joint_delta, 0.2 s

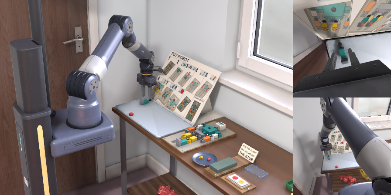R joints -29 65 62 0 53 19, 555 277 49, 0 0 -100, 18 -98 0, 39. Torso joints 463. Base. Camera -629 -1614 1032, 48 77 -41, 85 -53 0

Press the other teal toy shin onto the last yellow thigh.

R499517497500484501500 B500500500
